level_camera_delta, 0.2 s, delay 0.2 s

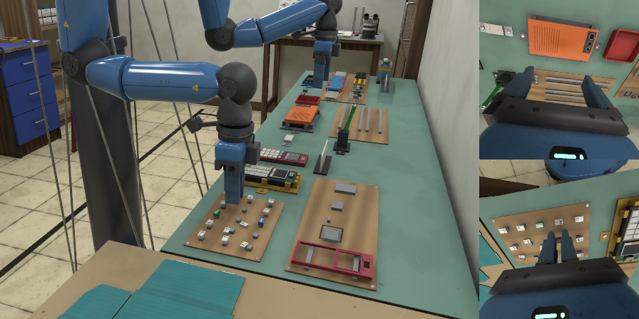R -3 403 699, 0 100 0, 28 0 96, 13. L 257 303 1243, 0 100 0, 36 0 93, 94. Base. Camera 440, 1 42 91, 100 -2 0

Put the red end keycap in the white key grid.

R530487560500502500487 L500500500 B500500500
